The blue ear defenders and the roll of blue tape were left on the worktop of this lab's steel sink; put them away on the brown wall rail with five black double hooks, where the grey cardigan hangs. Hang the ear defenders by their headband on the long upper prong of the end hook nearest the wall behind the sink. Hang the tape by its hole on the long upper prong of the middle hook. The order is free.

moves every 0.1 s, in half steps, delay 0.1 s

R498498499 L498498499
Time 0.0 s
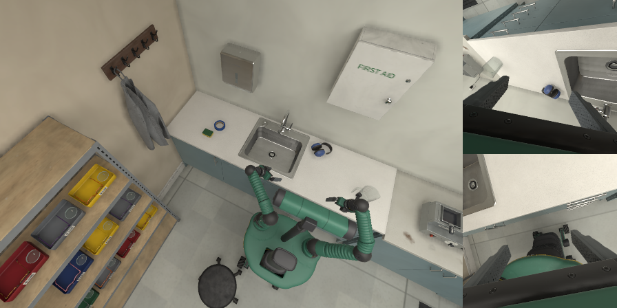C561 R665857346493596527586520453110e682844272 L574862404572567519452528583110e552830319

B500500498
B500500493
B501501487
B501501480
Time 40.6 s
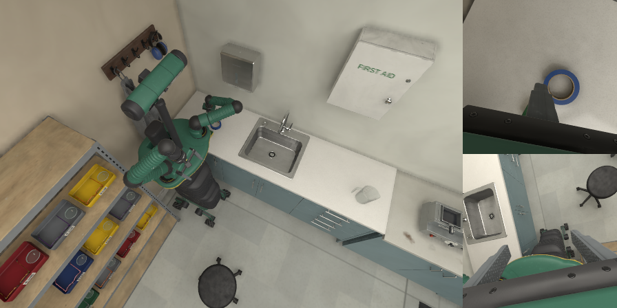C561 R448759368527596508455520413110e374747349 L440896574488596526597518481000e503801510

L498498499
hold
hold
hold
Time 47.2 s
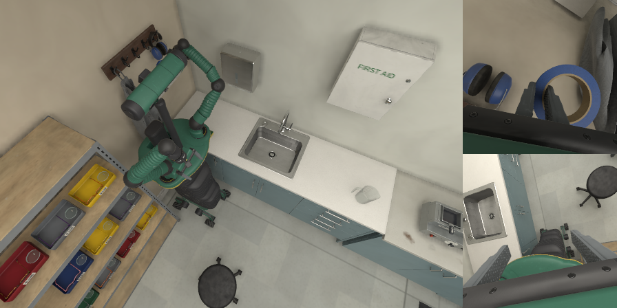C561 R448759368527596508455520413110e374747349 L380752570437572530472515405018e472751513

L460398492495518515500
L464408493497516513500
L473430495499512510500
L483452496499508507500
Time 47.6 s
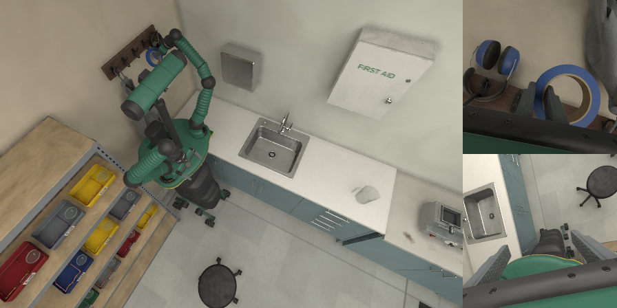C561 R448759368527596508455520413110e374747349 L371731568434567535460508409018e457742511

L491474498
hold
hold
hold
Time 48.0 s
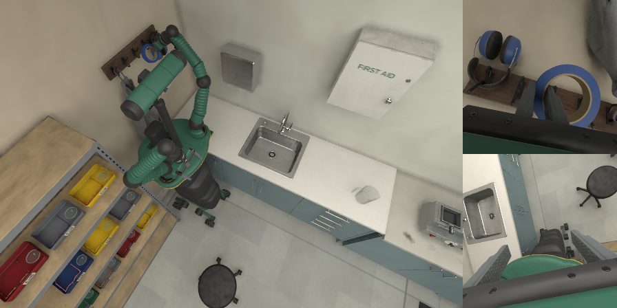C561 R447759368527596508455520413110e374747349 L369724567434565537456507410018e452740510

hold
hold
hold
L499500502
hold
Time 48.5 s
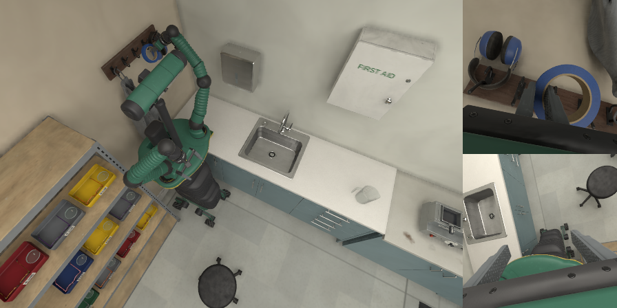C561 R448759368527596508455520413110e374747349 L369725568434565537456507410018e452740510

L500498500
hold
hold
hold
L476494503502498504500
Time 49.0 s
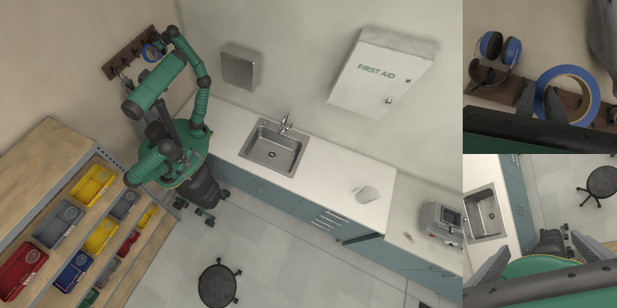C561 R448759368527596508455520413110e374747349 L369725568434565537456507410018e453740510

L455490509503498505500e480504523
L439488516503498508500e468504528
L431490522503498508500
L434494525505498507500
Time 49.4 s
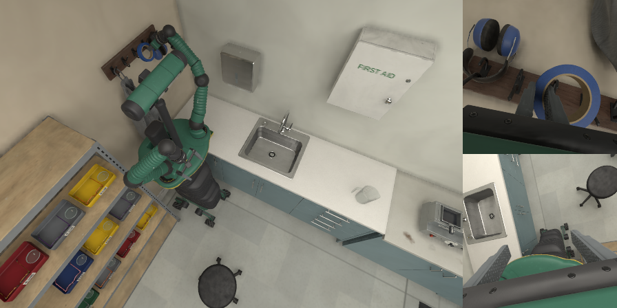C561 R448759368527596508455520413110e374747349 L360723570431562537457506410018e448740514

L441500526
L454508523503500505500
L466516518
L475524513
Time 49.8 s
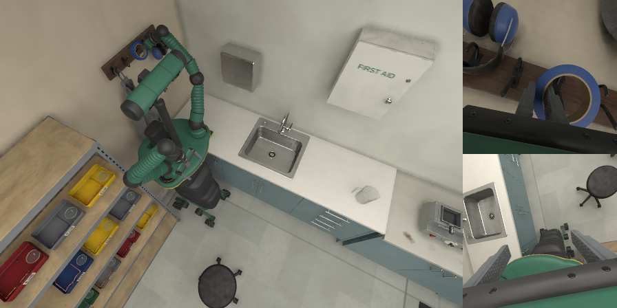C561 R447759368527596508455520413110e374747349 L349725575429559538458507410018e441741517

L482528508500500503500
L485528508503500505500
L484526510505500510500
L484520507507500514500
